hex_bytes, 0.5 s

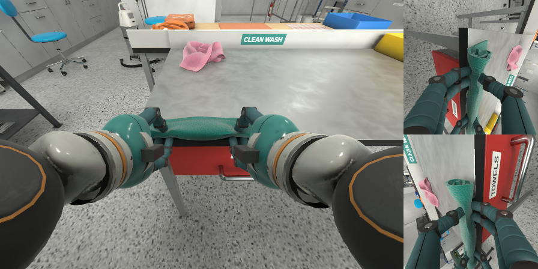R 76 214 187, -10 63 77, 0 77 -64, 8, tips 0 -19 145, 12 7 146, -12 7 145. L -79 217 187, 11 65 75, 0 -76 65, 8, tips 0 19 145, 12 -6 146, -12 -6 145. Base. Head 0 48. Camera 1036, 0 74 67, 100 0 0

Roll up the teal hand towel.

7FF72B7C948C804853FFF8008008008008008008008008007F88CC7ADB7480A7A1FFF800800800800800800800800800800800800800800
